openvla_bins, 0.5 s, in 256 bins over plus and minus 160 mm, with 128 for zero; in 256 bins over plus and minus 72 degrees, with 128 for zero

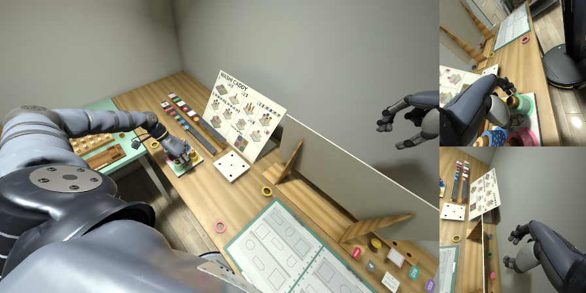R 388 -25 381, 1 61 79, -8 -79 61, 35, tips 15 22 124, 24 72 125, 7 71 125, -10 40 66, -22 39 60. L -189 69 777, 0 61 79, -89 -36 28, 53, tips 15 -13 125, 24 -80 125, 6 -81 126, -10 -40 66, -21 -40 59. Base. Head 30 52. Camera 727, 0 -61 -79

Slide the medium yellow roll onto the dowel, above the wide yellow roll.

128 128 128 128 128 128 91 128 128 128 128 128 128 128 128 128 128 128 128 128 128 128 169 95 63 128 108 102 141 128 128 128 128 128 128 128 128 128 128 128 128 128 128 128 128 128 128 128 128
